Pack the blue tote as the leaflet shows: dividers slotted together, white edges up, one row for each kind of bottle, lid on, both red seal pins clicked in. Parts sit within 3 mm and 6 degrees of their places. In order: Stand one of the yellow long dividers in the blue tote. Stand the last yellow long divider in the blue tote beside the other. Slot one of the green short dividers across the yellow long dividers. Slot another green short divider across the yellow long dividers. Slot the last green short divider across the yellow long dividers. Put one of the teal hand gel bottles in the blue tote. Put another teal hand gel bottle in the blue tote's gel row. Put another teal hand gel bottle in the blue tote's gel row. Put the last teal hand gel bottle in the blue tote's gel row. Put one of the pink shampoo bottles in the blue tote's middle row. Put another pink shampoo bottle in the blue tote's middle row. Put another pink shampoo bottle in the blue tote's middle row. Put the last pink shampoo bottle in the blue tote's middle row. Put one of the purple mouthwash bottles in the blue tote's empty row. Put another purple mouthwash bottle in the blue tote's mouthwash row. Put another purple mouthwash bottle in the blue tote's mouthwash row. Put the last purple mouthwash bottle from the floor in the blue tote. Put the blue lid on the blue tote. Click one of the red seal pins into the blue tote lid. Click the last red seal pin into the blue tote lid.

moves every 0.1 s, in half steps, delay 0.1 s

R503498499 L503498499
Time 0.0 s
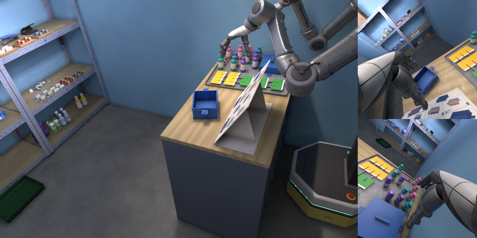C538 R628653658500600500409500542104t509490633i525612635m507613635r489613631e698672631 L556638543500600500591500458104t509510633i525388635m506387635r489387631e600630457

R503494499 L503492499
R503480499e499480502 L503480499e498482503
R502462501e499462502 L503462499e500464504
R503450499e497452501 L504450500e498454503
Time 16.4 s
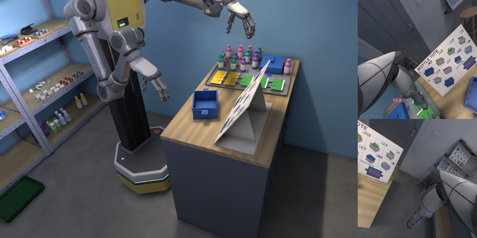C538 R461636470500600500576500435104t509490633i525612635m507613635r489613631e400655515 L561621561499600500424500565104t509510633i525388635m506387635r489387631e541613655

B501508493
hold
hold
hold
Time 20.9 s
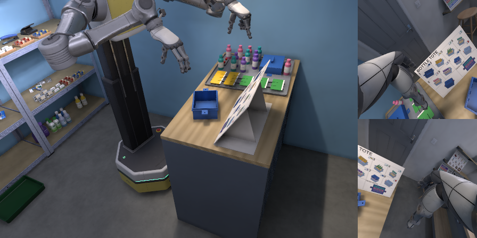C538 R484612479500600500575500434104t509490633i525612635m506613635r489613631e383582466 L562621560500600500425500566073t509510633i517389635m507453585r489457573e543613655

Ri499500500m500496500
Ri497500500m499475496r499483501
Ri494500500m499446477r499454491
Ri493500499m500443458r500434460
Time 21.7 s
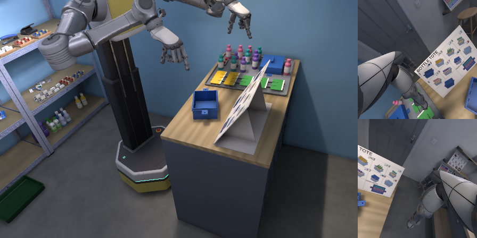C538 R484612479500600500575500434074t509490633i517612634m506548585r489543575e383582466 L562621560500600500425500566073t509510633i517389635m506453581r489457572e543613655

hold
hold
hold
hold
hold
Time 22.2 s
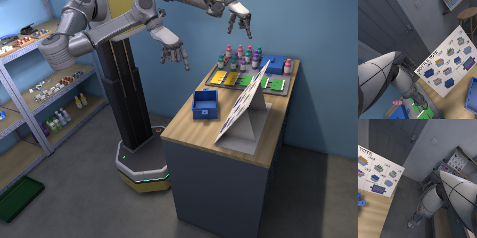C538 R484612479500600500575500434074t509490633i517612634m506547581r489543571e383582466 L562621560500600500425500566073t509510633i517389635m506453581r489457572e543613655

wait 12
R500500504t501504501i500492502 L495518518500498500500
R501500505502500501500t501508501i499489502 L490540533500496500500
R504500509t502510500i500487501 L486560549500494500500
R503500511500498500500t502511500i500488500 L484574560500492500500
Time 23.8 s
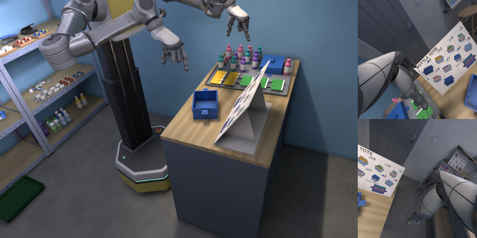C538 R485612480499600501575501434061t510498634i516601636m506547581r489543571e384583466 L560629566500600500423500564073t509510633i517389635m506453581r489457572e540618662

R503502511500498500500t502510500i500490500 L484582564500492500500
R505502512502498501500t502510500i500490500 L481584565500492500500t500496501i499502501
R505502512t502510500i500490500 L481584565500492500500t501493501i499505501
R505502512502498501500t502511500i500489500 L481584565500492500500t502490501i500509501
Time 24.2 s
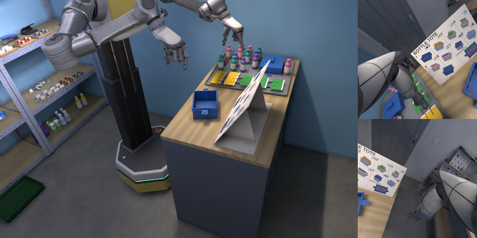C538 R486613482499600502576502435041t512510634i517588636m506547581r489543571e386583466 L557647580500600500420500559069t509506634i516392635m506453581r489457572e531627679

R506504513503498502500t502511500i500489500 L481584565500492500500t502490500i500510500
R506504513t502509500i500489500 L481584565500492500500t502491500i500510500
R506502513502498501500t501508500i499489500 L481582565501492498500t502491498i500509497e444520565
R505502512502498501500t501507500i500489500 L480582567501492498500t502490494i500510493
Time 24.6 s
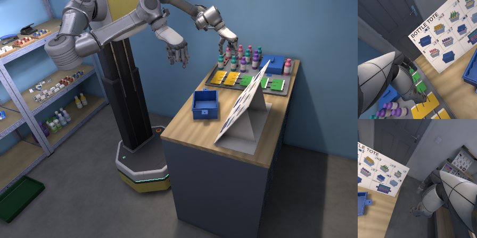C538 R488614485497600504577504436023t514522634i516575636m506547581r489543571e388584466 L553665594500600500416500555049t511494634i516405635m506453581r489457572e518633694

R503502511502498501500t501508500i500494499 L480582567500490500500t501492498i500504500m500500499
R503504511t502509500i501494499 L480584567500490500500t501483498i501516499m500500497r500499497
R504502509502498501500t501510500 L481582565500492500500t500500498i500501497m500501500r500499500
R504502509t500506498i501490498m500500499r500501499 L481582565500492500500t500496499i501506498m500501500r500500499
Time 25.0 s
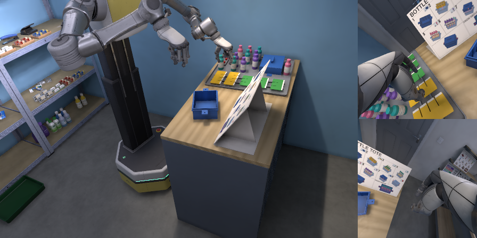C538 R489615487496600505577506437008t516532634i517566635m507547581r489543571e390585467 L549683608500600500413500549028t514480631i517419632m506453579r489456570e504636707

R502502508t500498500i500501500r500501500 L481582565500492500500t500486497i501512497m500500498r500500498e440510540
R500502507502500501500t500499501i500501501 L482580563501492498500t499504499i499496499m500499501r500500501e443508534
R501500505t500501501 L484572556501492498500t499499499i500501498m500499500r500500501
R501500505i499501501 L486564545498494499500t499493498i501507497m500500498r500500499
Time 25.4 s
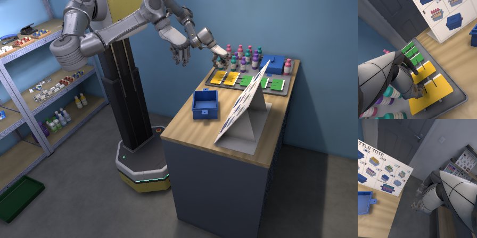C538 R490616489496600506578507437007t516533634i517565635m507547580r489544571e392585467 L546701621500600500410500544029t514480629i517418630m506453579r489456571e491638715

R501500505500498500500t501513496i501488496m500500499r500500499 L489552531498496499500t499506498i500494499m500500501r500500501
R500500504t500502500i499500500m500500501r500499500 L493538521500496500500t499501501i500499500m500501500r500500499
R499500502t500499501 L495520509t498510500i499496495m500500502r500500502
Lt500501495i499499495m500500501
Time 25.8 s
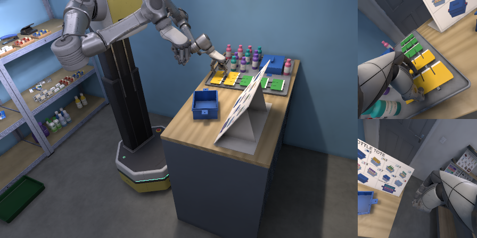C538 R491616489496600506578507438001t517538634i517563635m507547580r489543571e393585467 L545710626500600500409500541029t514481629i517420628m506453579r489456570e485641716

Lt499504497i499494500
Ri500501500 Lt499504500i499492504
Li500495504
hold
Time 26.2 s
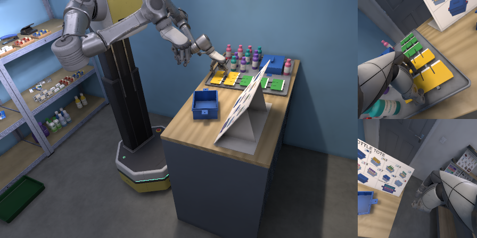C538 R491616489496600506578507438004t516536635i517565635m507547581r489543571e393585467 L545710626500600500409500541038t513486627i516412628m506453580r489456571e485641716

L497496501
hold
hold
hold
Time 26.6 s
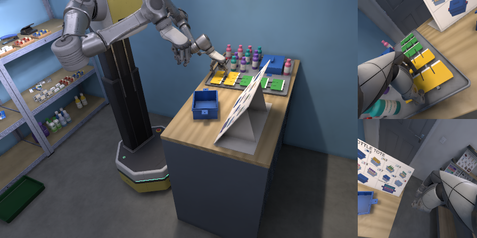C538 R491616489496600506578507438004t516536635i517565635m507547581r489543571e393585467 L544709626500600500409500541038t513486628i516412629m506453580r489456571e485641716

R510506519503498502500 L497508501
R523514541507494504500 L497518501
R539522561510492506500 L500520500
R549528575512490507500 L500518500501500498500t500498498i500502498
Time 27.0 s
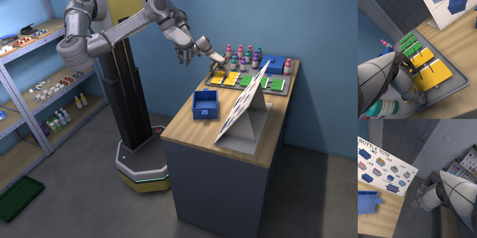C538 R496619497492599510580512441004t516536635i517565635m507547581r489543571e400588469 L544712626500600500409500541038t513486628i516412629m506453580r489456571e484642715

R553530581514488508500e576516525 L499512502t501495495i500505495
R552528583515488506500e575514529 Lt501496496i500502498
R552524583515488506500 L497500501t500492500i501508500m500500499r500500499
R552522578514488508500 Lt501483499i503520498m500500497r500500497
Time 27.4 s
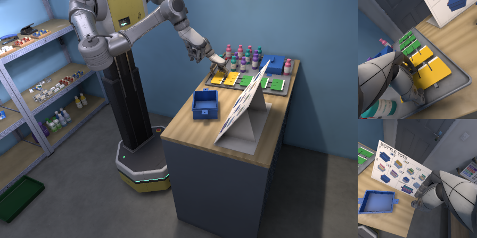C538 R508626515485597520584523450004t516536635i517565635m507547581r489543571e417591475 L545714626500600500409500541036t514484624i516412626m506453580r489456571e483643714

R547522571512490507500 Lt502473496i504529493
R540520560511492504500 L497496501t502472494m500500497r500500497
R523520543510494503500 L496478500t502472493m500500497r500500497
R509520528506494501500 L494452494498500499500t502472492m500500497r500500497e516482512
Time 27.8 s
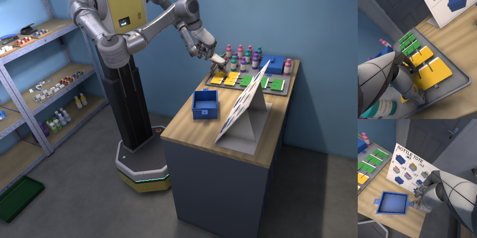C538 R517630528478594527585532458004t516536635i517565635m507547581r489543571e428594482 L545712626500600500409500541036t513485627i516414627m506453576r489456567e484642715

R501512514504496500500 L489426482497500494500t502471492m500500497r500500497e517482510
L483410469495502488500t502471492m500500497r500499497
L478410455495504481500t502472492i503529491m500500497r500499497
L473420438492504477500t502472492i504529491m500500497r500499497
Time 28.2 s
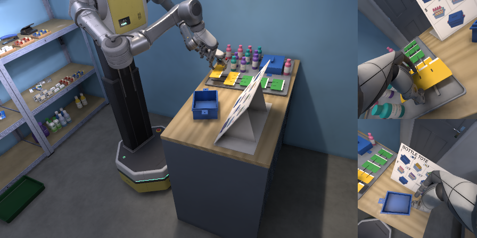C538 R517632530477593528586533460004t516536635i517565635m507547581r489543571e429595483 L542695620509600497410509542035t514484627i516413628m507453572r489455563e485641716

L468432427491504472500t502472492m500500497r500499497
L466442418488504468500t502472492m501499497e476552445
L464450415487504467500t502472492r500499499e476554438
L461454411487504467500t503472492m500499498e473554434
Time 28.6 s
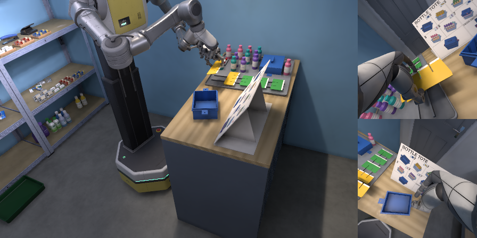C538 R517632530477593528586533460004t516536635i517565635m507547581r489543571e429595483 L537682603530595488416532543036t514484627i517413628m507452569r489454561e480651705

L461456411488504465500t503472492e474550430
L461456411488504465500t503472492e478544430
L461456411486506464500t503472492e483538430
L463458412486506464500t503472492e487532430
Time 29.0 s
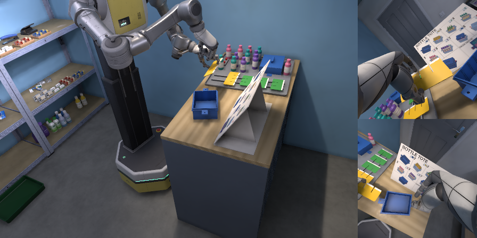C538 R517632530477593528586533460004t516536635i517565635m507547581r489543571e429595483 L530672584553583479428556541036t514484627i517413628m507452567r489454560e474661691

L463458412488506465500t503472492e495528428
L463456412487506467500t503472492e503524426
L465452413487506467500t503472492e510518427
L467450417487506467500t503472492e516514428
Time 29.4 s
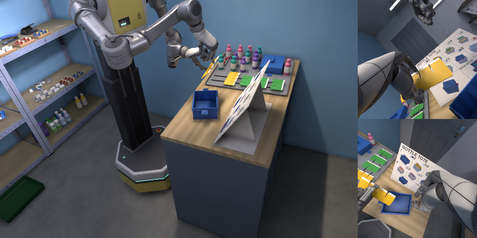C538 R517632530477593528586533460004t516536635i517565635m507547581r489543571e429595483 L523662565570565471446576537036t514484627i517414628m507452567r489454560e474666675

L467448421487506467500t503472492e520510429
L469448425487506467500t503472492e525506429
L473452434489506471500t503472491e525500436
L477458443492504474500t503472491e526498443
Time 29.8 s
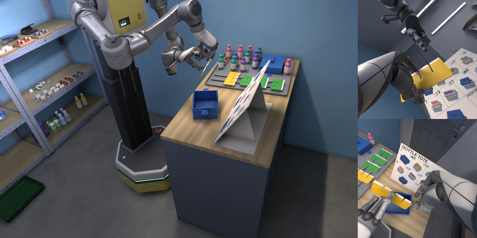C538 R517632530477593528586533460004t516536635i517565635m507547581r489543571e429595483 L517650548582543463467589531036t514484627i517414628m507452567r489454560e477667660

L483466458492504482500t503472492
L488474472494504487500t504472492
L492484486t504472492
L498494496499500497500t504472492
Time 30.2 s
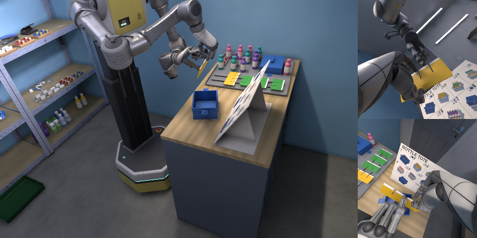C538 R517632530477593528586533460004t516536635i517565635m507547581r489543571e429596483 L515644541586533460477593528036t514484627i518414628m507452567r489454560e480667653

Lt504472492
Lt504472492
L497498501500502500500t504472492
Lt504472492
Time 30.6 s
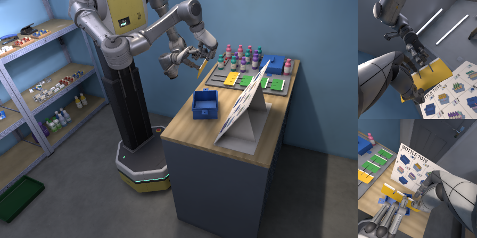C538 R517632530477593528586533460004t516536635i517565635m507547581r489543571e429596483 L515644541586532460478593528036t514484627i518414628m507452567r489454560e481667653

Lt504472492
R497500501
hold
hold
R499498502
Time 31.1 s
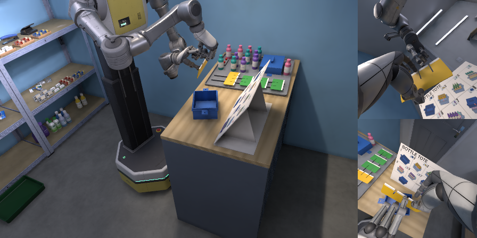C538 R517632530477593528586533460004t516536635i517565635m507547581r489543571e429596483 L515644541586532460478593528036t514484627i518414628m507452567r489454560e481667653

hold
R496506502501500498500
R494518503502498497500
R490526506504498498500
R491526508
R493520508501500498500t501504500i500497500
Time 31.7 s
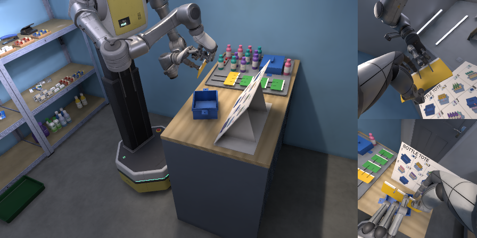C538 R516637530478593530587532462004t516536635i517565635m507547581r489543571e427600483 L515644541586532460478593528036t514484627i518414628m507452567r489454560e481667653

R496510507t501506500i500495500
R496502502
Rt501505500i501495500
Rt501505500i501495500
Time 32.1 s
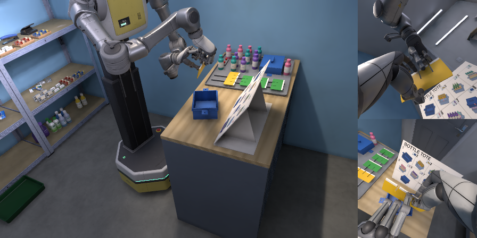C538 R515639531479593530587532462000t517541635i517560636m507547581r489543571e426601483 L515644541586532460478593528036t514484627i518414628m507452567r489454560e481667653

Ri501495500
Rt501512495i502488495m500500498r500501499 Lt503485497i501515497
Rt502524489i504477488m500500496r501500497 Lt500499500i500499500
Rt504533482i506469481 L498498503t500501501i500499501
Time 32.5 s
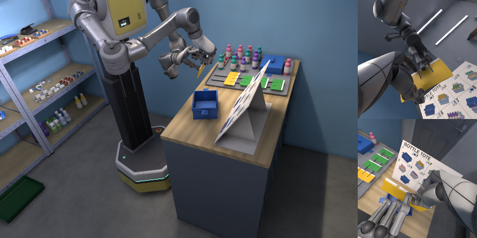C538 R515639531479593530587532462000t517543635i518558636m507547580r489544571e426601483 L515644541586532460478593528036t514484627i518414628m507452567r489454560e481667653

Rt504532484i506470483m500500497r500500497 L495498504
Rt504531484i506469483m500500497r500500497 L494502515501498503500
Rt503531485m500500497r500500497 L491506536502498508500
R497508505498498496500t503531484m500500497r500500497 L495516562505498515500i499500500m500501506r500502505
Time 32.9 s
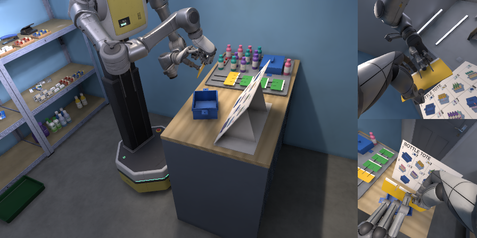C538 R515639531479593530587532462000t518545634i518557635m507548575r489543567e426601483 L514645543585534461476593528037t513485628i518413629m507452567r489454560e479667657

R492526509495494493500t504531485m500500497r500501497 L503530583509498521500t500501499r500501506
R488548514491488488500t504531484m500500497r500501497 L513540593510496527500m500499508r500501506
R486568517485484482500t504531484m500500497r500501497 L520542597509494528500t500501500m500500507r500501506e480486588
R484582516482482478500t504531485m500500497 L527544594511494529500i500499500e488480585
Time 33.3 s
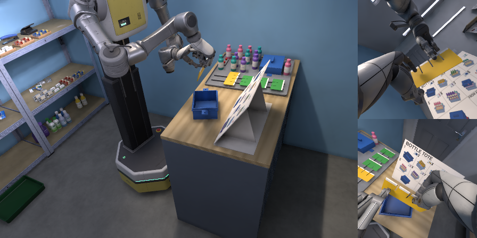C538 R514647533484596523591524466000t518545634i518557635m507548572r489544563e422608484 L516653561578551465460585534038t513486627i517413629m507452575r489455567e473666675

R483586518483480477500t503531485m500500497r500501498 L532546590511496529500m500501504r500501503e492478583
R483588518483482477500t503531485m500501498r500501499 L539546589511494529500e496474579
R481586517483482477500t503531485m500501498r500502499 L543546587511494529500r500500501e505470572
R483578518485482478500t503531485 L549548583513494530500e514466568
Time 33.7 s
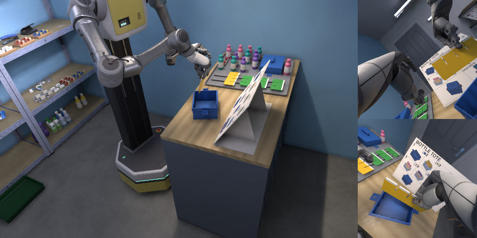C538 R512665536498600509597505477000t518545634i518558635m507548568r489545561e413621487 L523664580566570471441571538038t513486628i517412629m507453580r489457571e473660693

R484568516486484480500t503531485 L555548580513494530500e523462560
R486554513488488484500t503531485 L563546575513494530500e534458554
R489542507493492489500t503531485 L569546569513496530500e542456547
R494528503495494493500t503531484 L573546562511496529500e552454539
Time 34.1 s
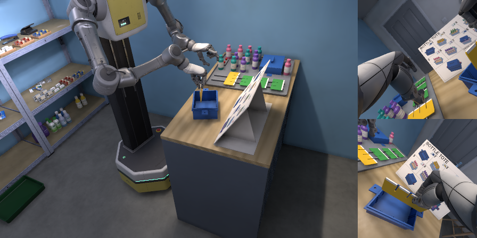C538 R509679538510600500599490488000t518545634i518558635m507549568r489547560e406630490 L535675598548585480426552542038t513486628i517412629m507453580r489457571e480650706

Rt503530484 L577546558511494529500e561454530
Rt503530484 L579548555512494528500e566452522
Rt503530485 L580550550514496529500e566454513
Rt503530485 L572554544511496529500e561460503
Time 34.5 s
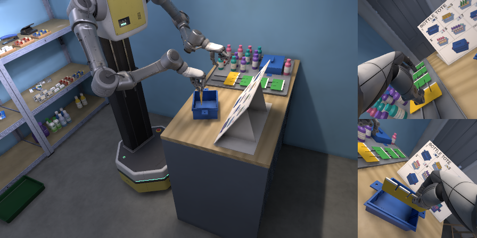C538 R509681538512599498599488490000t518545634i518558635m507549568r489547560e405631490 L552687610529595489415531543038t513486628i517412629m507453580r489457571e493640712

Rt503530485 L557556533510496527500e552470493
Rt503530485 L542556524509496524500e544482484
Rt503530485 L528558516509496521500e537492480
Rt503530485 L517556510508498518500
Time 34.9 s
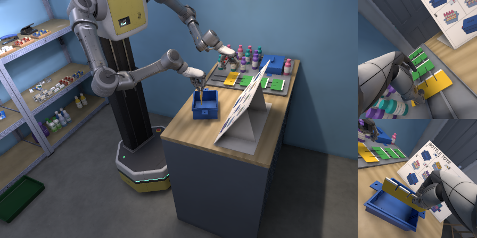C538 R509681538512599498599488490000t518545634i518558635m507549568r489547560e405631490 L563700617509599496410510542038t513486628i517412629m507453580r489457571e502635710

Rt503530485 L509546505505498515500
Rt503530485 L501530503504498509500
Rt503530485 L497512501
Rt503530485
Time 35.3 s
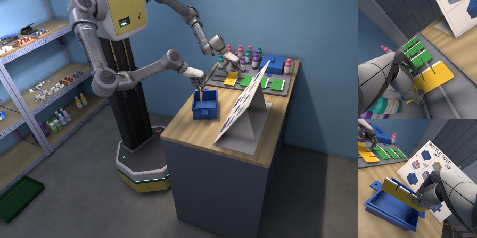C538 R509681538512599498599488490000t518545634i518558635m507549568r489547560e405631490 L565710618500600500409500541038t513486628i517412629m507453580r489457571e505636707

Rt503530485
Rt503530485
Rt503530485
Rt503530485
R498498499t503530485
R497498498t503530485i507468482
Rt503530485
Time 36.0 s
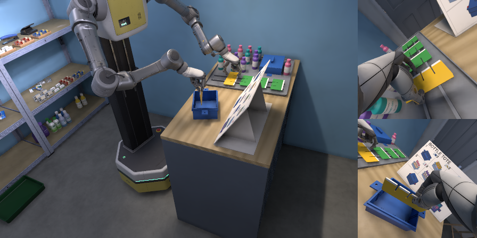C538 R509681538512599499599488490000t518545634i518558635m507549568r489547560e405631490 L565709618500600500409500541038t513486628i517412629m507453580r489457571e505636706

Rt503530485
Rt503530485
Rt503530485 L497500501
R498500499502500504500t503530485 L497508501
R498500499503500506500t503530485 L498516499
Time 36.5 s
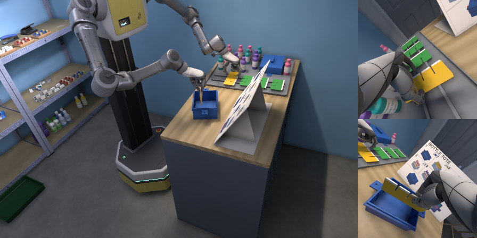C538 R509682538511599499599489490000t518545634i518558635m507549568r489547560e405631490 L565710618500600500409500541038t513486628i517412629m507453580r489457571e504637706

R498500499502500508500t503530485 L498520499
R498502499502500508500t503530485 L497518498500502500500t501499498i500502498
R498508499t503530485 L497510501t501496495i500505495
R497516501t503530485 L497504501i500505495
